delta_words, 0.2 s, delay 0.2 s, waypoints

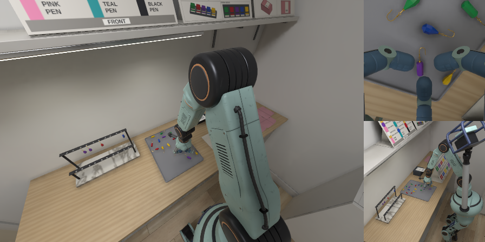R 8 665 426, -2 98 17, 85 -7 52, 23, tips 0 -20 133, 17 10 133, -17 9 132. Base. Camera 739, 0 70 72, 100 0 0

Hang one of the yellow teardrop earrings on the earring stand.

R right 73 down 17 away 13 tipnear 1 cw 31 tipleft 2 close 1t500501500i499499500m500500500 B500500500
